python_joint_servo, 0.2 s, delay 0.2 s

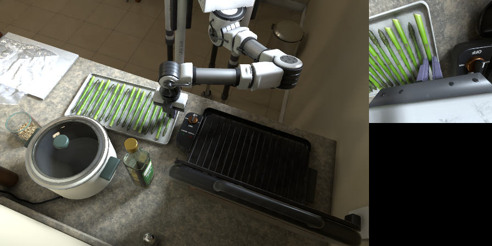R joints -18 107 80 120 71 90 -74, 524 -286 952, 1 1 -100, 50 87 1, 9. Torso joints 576. Base. Camera 1008 -377 1756, -47 14 -87, 24 97 3
arm.servo_j([-0.306, 1.859, 1.399, 2.099, 1.244, 1.577, -1.300])
arm.gripper.move(0.009)
torso.move(0.576)
base.move(0.000, 0.000, 0.000)

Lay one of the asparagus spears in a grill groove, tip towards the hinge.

arm.servo_j([-0.487, 1.884, 1.258, 2.012, 1.162, 1.701, -1.072])
arm.gripper.move(0.008)
